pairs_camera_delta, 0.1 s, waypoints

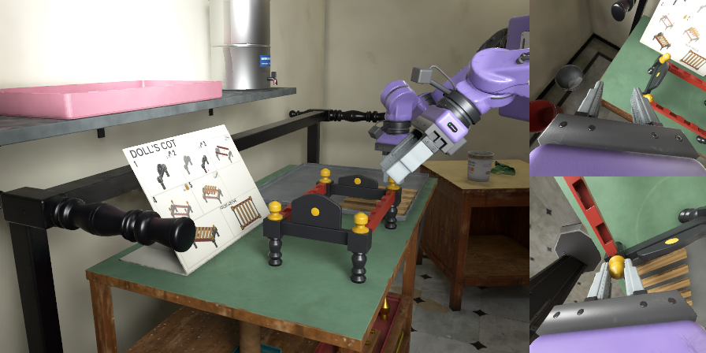R 342 5 1208, 1 97 25, -76 -16 63, 26. L 216 -14 765, -69 68 24, 9 -25 96, 50. Base. Camera 1204, -1 -97 -25

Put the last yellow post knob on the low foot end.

R: position x=+1 y=+1 z=+0 rotation rx=-0.1 ry=+32.5 rz=+8.2 grip=-26 | L: position x=+0 y=+0 z=+0 rotation rx=-0.2 ry=+0.0 rz=+0.0 | base forward=+0 left=+0 turn_left=+0.0
